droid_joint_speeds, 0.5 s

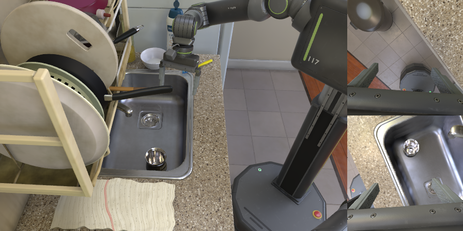R joints 8 62 126 69 -96 9, 421 -371 329, 25 13 -96, 46 -89 -1, 110. L joints 47 11 66 13 -112 8, 642 234 246, 0 0 -100, 0 -100 0, 110. Torso joints 839. Camera 954 201 1021, -46 -51 -73, -74 67 0

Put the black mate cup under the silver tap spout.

[-0.12, -0.70, -0.45, -0.72, 0.33, -0.47, 0.04, 0.00, 0.00, 0.00, 0.00, 0.00, 0.00, 0.00, 0.000]
